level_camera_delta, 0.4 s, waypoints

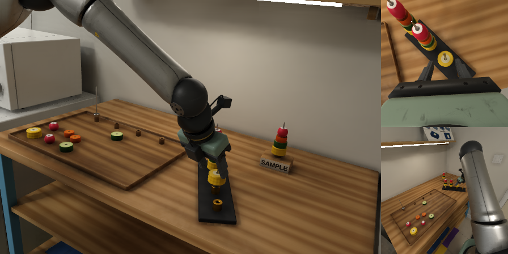R 86 368 694, 34 87 37, 74 0 -67, 55. Base. Camera 454, 3 36 93, 100 -8 0

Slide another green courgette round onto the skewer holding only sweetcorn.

R436469536500490501500 B500500500
